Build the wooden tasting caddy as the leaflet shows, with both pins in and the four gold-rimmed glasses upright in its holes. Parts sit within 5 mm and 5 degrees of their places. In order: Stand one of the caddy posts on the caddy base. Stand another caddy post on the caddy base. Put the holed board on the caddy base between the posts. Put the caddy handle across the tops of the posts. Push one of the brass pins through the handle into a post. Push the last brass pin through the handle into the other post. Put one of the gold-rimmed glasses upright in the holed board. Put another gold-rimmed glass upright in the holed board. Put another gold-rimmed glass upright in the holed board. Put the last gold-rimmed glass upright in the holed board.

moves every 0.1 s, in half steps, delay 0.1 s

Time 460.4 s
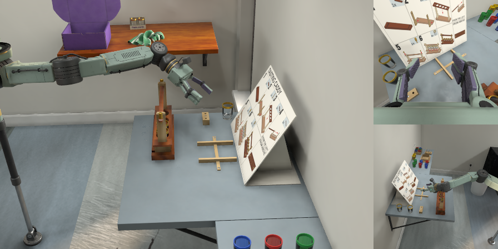C530 R515690646572552454446500416074e395656627

B531542499
B531542500
B531542500
B530541500
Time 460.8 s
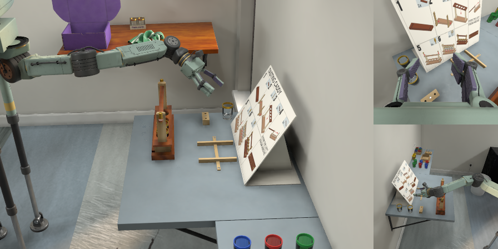C530 R528691664571552454445500416074e407656645

B528538500
B525534500
B522529499
B518524499
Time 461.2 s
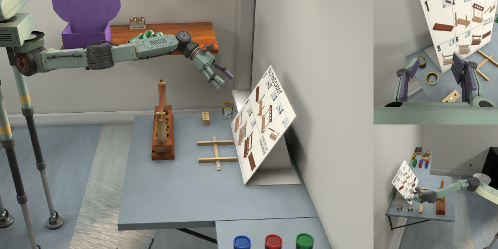C530 R538691678571552453445500416074e417656659

B513518500
B508511500
hold
hold
